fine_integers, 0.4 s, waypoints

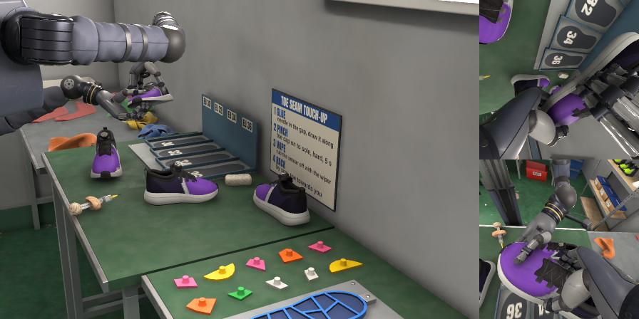R 544 -42 1111, -6 -36 -93, -48 82 -29, 69, tips 15 -1 124, 21 85 126, 4 82 125, -13 81 122, -27 89 109. L 475 -94 1114, 42 -84 35, -8 34 94, 22, tips 15 -26 124, 21 -65 124, 3 -62 124, -12 -56 120, -28 -62 109. Base. Camera -666 -1238 1504, 77 54 -34, 57 -82 0
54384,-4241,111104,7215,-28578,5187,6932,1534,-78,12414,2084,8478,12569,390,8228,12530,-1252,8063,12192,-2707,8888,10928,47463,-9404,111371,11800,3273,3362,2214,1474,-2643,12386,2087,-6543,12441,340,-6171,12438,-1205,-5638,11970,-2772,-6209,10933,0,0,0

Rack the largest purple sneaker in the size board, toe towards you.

54360,-4243,111118,7218,-28577,5193,2034,1703,3492,12150,2085,6902,12371,392,7198,12337,-1253,7588,12095,-2743,9055,10867,47447,-9392,111419,11820,3227,3402,706,1266,-5362,11465,1974,-4413,11637,442,-5357,12107,-1238,-5459,11893,-2768,-6204,10935,12,0,1
